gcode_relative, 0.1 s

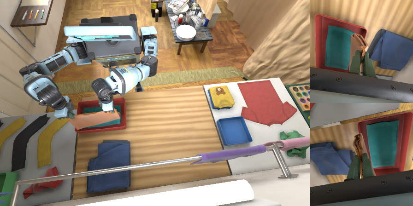R 575 -274 1050, 11 1 -99, -99 0 -11, 8. L 576 -51 1049, 11 0 -99, 99 0 11, 7. Base. Camera 941 115 1835, -42 9 -90, 18 98 2

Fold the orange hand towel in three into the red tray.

T1 G91 G1 X0.0 Y0.0 Z0.0 A0.0 B0.0 C0.0 S4.4
T2 G91 G1 X0.0 Y0.0 Z0.0 A0.0 B0.0 C0.0 S5.9
M100 (base) 0.0 -5.3 0.0
